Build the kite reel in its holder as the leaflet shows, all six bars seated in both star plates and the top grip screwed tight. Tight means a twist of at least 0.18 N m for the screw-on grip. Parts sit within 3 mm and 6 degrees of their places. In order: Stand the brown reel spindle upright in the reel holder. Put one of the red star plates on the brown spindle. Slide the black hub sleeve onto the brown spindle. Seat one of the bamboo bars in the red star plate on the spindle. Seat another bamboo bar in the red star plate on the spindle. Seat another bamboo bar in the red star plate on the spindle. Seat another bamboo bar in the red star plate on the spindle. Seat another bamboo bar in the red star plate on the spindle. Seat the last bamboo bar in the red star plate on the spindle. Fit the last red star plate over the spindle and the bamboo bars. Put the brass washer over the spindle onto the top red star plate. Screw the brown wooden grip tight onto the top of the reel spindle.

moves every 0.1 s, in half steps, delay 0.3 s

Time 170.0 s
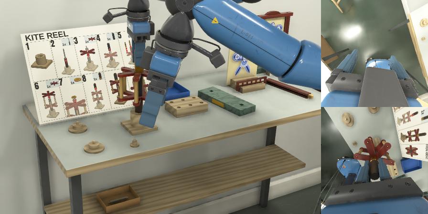C523 R485614600500600500483500598026e561550577 L497595466474597505518500598094e585568455

hold
R500500500500500500515
R500500500500500500507
hold
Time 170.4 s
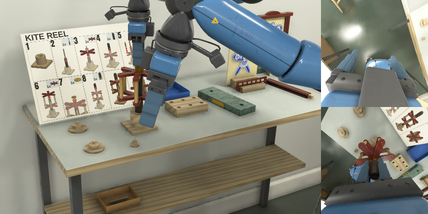C523 R485614600500600500509500600026e562550577 L497595466474597505518500598094e585568455

R500500500
hold
hold
R500500500502478501503
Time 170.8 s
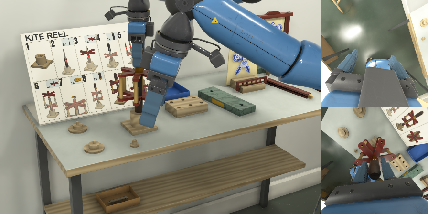C523 R485614600500600500509500600040e562550577 L497595466474597505518500598094e585568455

R500500500502436501500
R500500500500406500500
R500500500500398500500
R502498501500398500500
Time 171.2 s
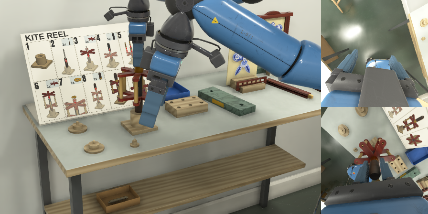C523 R485614600500600501495499600035e562550577 L497595466474597505518500598094e585568455

R502498501501398498500
R500500500501398498500
R501500498500398500500
R501500498500398500500
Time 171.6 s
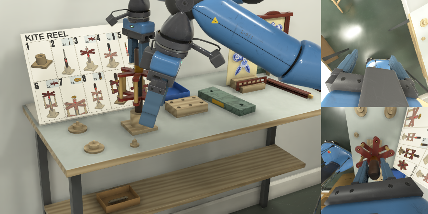C523 R485614600499600501427499568036e562551577 L497595466474597505518500598094e585568455

R500500500501398498500
R500498500501398498500
R500498500500398500500
R500500500500398500500
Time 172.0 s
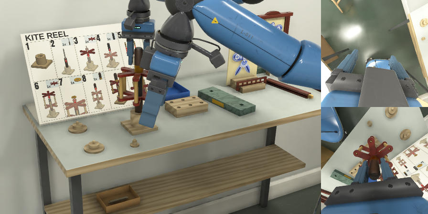C523 R485614600499600501400499497036e562551577 L497595466474597505518500598094e585568455

R502500501500398500500
R502498501500398500500
R500498500503398499500
R500500500503398499500
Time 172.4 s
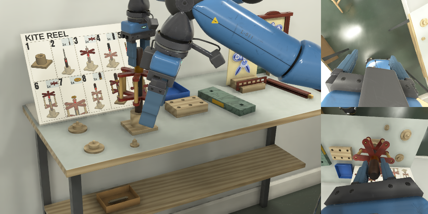C523 R485614600499600500431500427036e562550577 L497595466474597505518500598094e585568455

R501500498500398500500
R500500500500398500500
R500500500501398498500
R500498500501398498500
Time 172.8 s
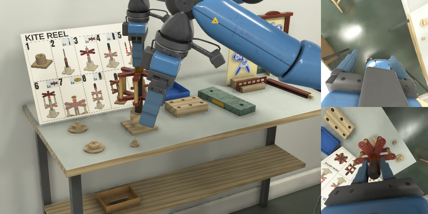C523 R485614600499600501503501400036e562550576 L497595466474597505518500598094e585568455

R500498500500396500500
R500498500500398500497
R502500501502398501507
R500500500502420501490
